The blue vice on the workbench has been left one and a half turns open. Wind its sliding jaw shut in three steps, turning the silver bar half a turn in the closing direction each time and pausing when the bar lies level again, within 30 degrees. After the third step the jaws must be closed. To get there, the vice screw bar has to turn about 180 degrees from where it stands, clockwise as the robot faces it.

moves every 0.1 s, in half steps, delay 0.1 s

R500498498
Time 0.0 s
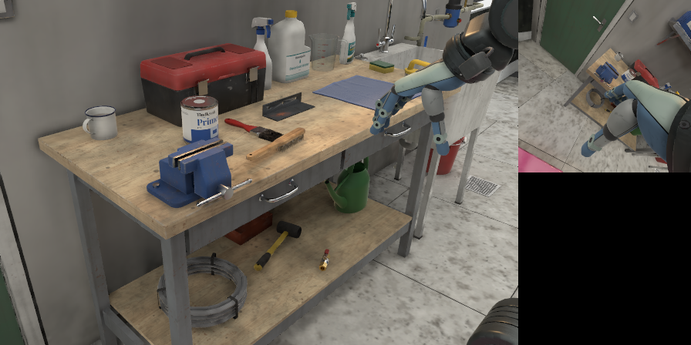C528 R555563403500600500428500569081t513490603i518589604m503590605r489590602l476588586e662567357

Rt506503501i500503499m500501500
Rt531522501i501508497m500508499r500503499
Rt549548489i503521488m500521494r499511496l498504498
Rt543569472i504526481m500528489r497523487l495508494
Rt509575460i504523481m500525486r496526483l492513488
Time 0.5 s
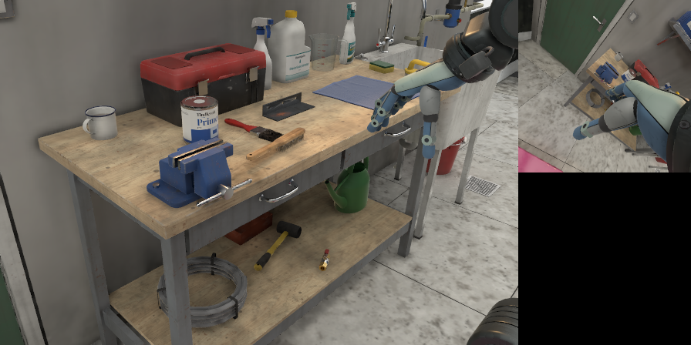C528 R555563402500600500428500569071t554520600i520603598m503604602r489597600l475589585e662567357

Rt488553469m500518487l492512488
Ri501504496m501508493r499508493l495506494
Rt490510495i501502498m501501499r500503497l498503497
Rt494499504i501494505m500479513r500491507l499499501
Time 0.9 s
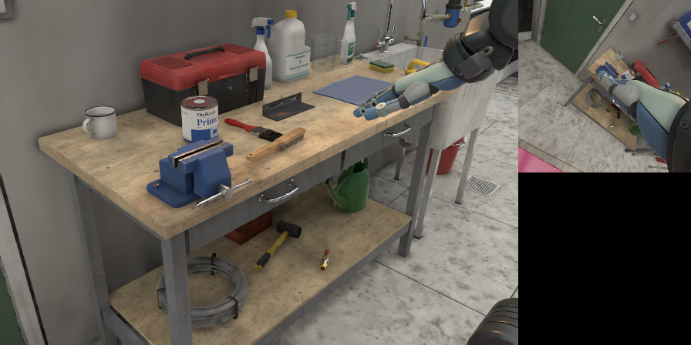C528 R555563402500600500428500569026t552583564i522618585m504626589r486619584l468599576e662567357

Rt492491511i502485512m500432512r502454518l502479511
Rt485486513i502480514m501412478r505419497l510443505
Rt478486511m501435454r506426461l513435477
Rt482491505m501474457r503459449l509456461
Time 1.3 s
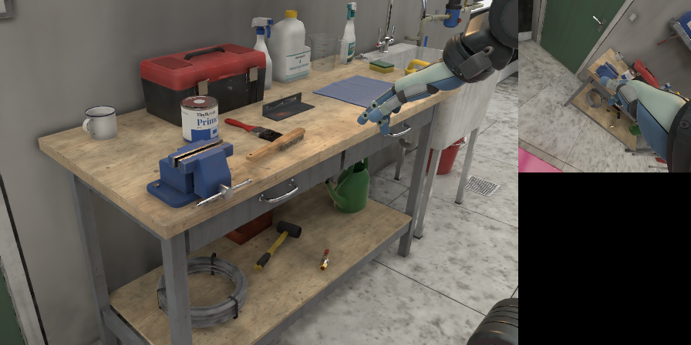C528 R555563402500600500428500569000t542572578i525602597m504544589r490554595l476559588e662567357

Ri500497502l506486467
Rt495495497i499495503m500500494l503500484
Rt502495497m500500495r500500496l501501494
R502500500t501498499l500501497e494504489
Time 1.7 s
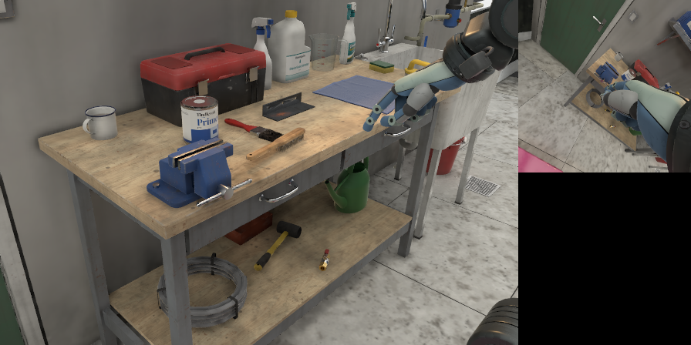C528 R555563402500600500428500569000t527568580i524595601m505534557r492532550l482531548e662567357

Rt500498500i500499500m500500498r500500499e485508471
Rt500498500e477512459
Re473512457
Rt500499500e471512456
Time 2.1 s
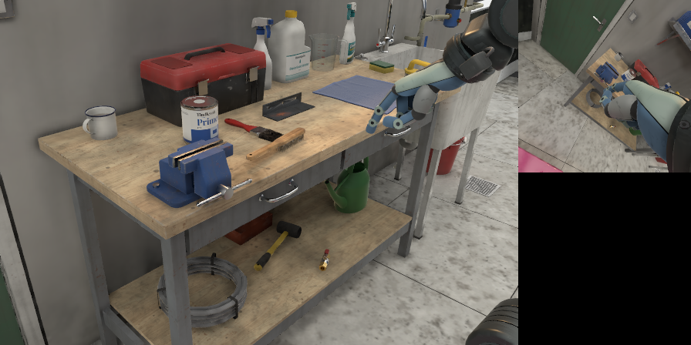C528 R555563403500600500428500569000t528566579i524593602m505534554r492532549l482532546e660568351

Ri500499500e471514458
R493510505504500503500e476514461
R474540524510500510500e489516470
R459564539515500517500e500516476
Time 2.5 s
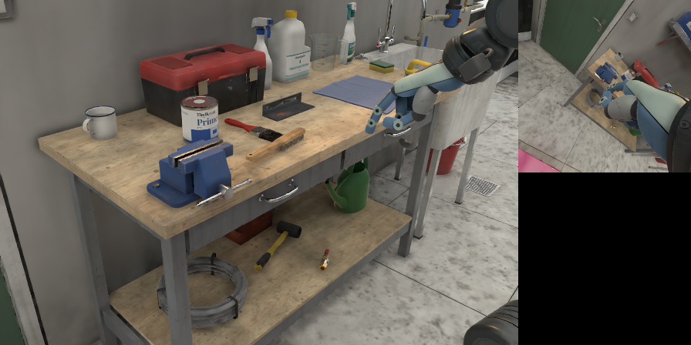C528 R553565404498600502428497569000t528565579i524592602m505534554r492532549l482532546e653572341

R453574547517500519500e500514480
R453574547517500517500
R453574547519500518500
R451574546519500520500
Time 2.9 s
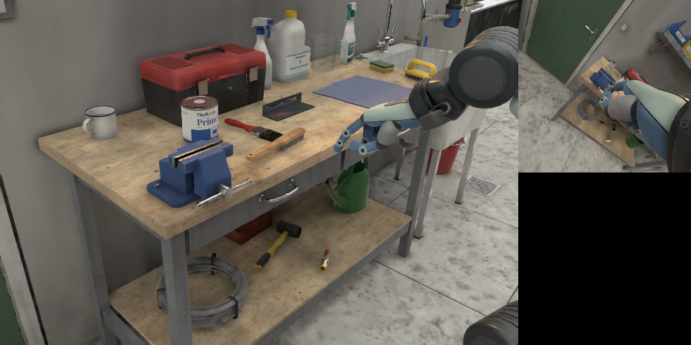C528 R542582414485598515429479568000t528565579i524592602m505534554r492532549l482532546e652574337

R452572544519500520500
R451574546519500520500
R451572546517500519500
R451570546517500517500
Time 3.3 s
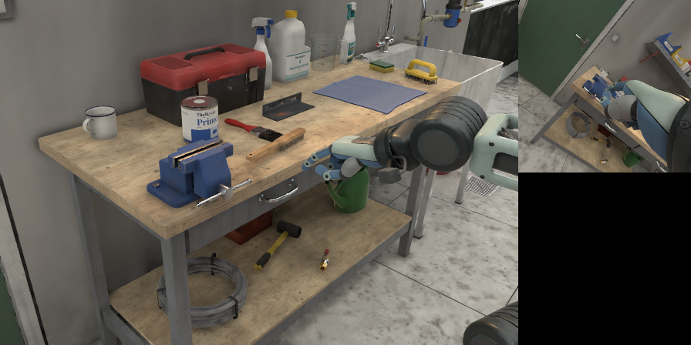C528 R531598425471592528434460563000t528565579i524592602m505534554r492532549l482532546e647573337

R451572548519500518500
R451570548519500520500
R449572550517500519500
R449572550517500519500
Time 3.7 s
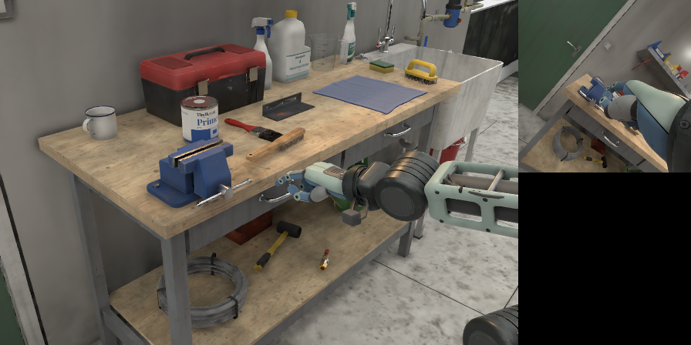C528 R519613436460583539440444557000t528565579i524592602m505534554r492532549l482532546e630568339

R449570550519500520500
R451566546517500517500e381478540
R454560543516500515500e391478556
R459552539514500515500e394484559
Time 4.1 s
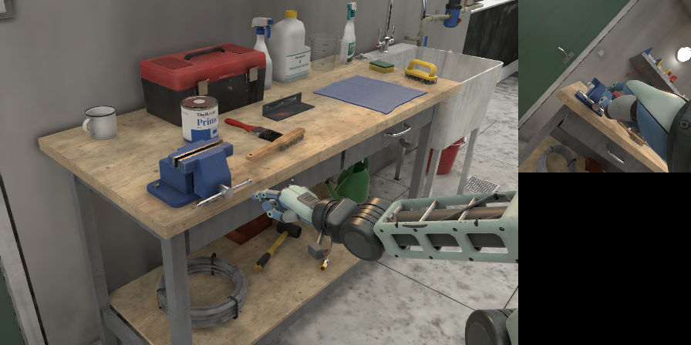C528 R507628447450571549449430550000t528565579i524592602m505534554r492532549l482532546e605563347

R461550538514500515500e391494554
R464548534514500515500e387510543
R464546534512500512500e374536514
R459550539514498513500e346574485
